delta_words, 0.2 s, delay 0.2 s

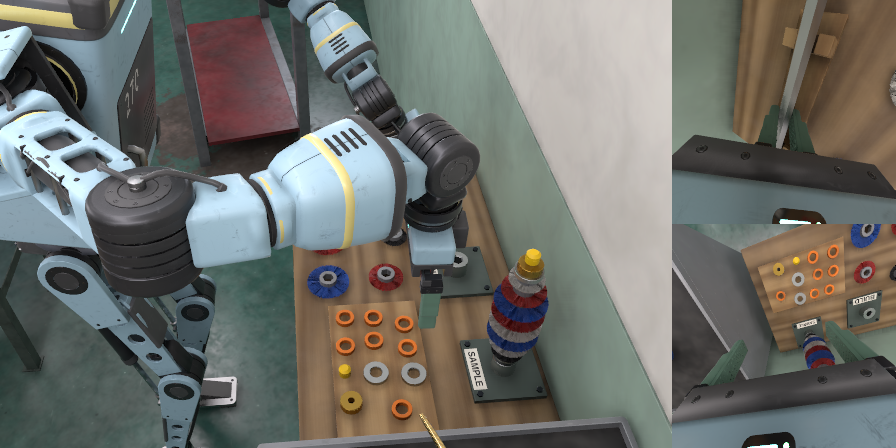R 100 658 560, 0 100 -1, -1 1 100, 110. L 166 936 1139, 49 87 6, -86 50 -12, 16. Base. Camera 971, -1 70 71, 100 2 0

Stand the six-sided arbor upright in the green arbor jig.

R left 6 down 14 away 3 cw 5 tipleft 2 close 47 L up 17 near 2 cw 1 close 16 B500500500
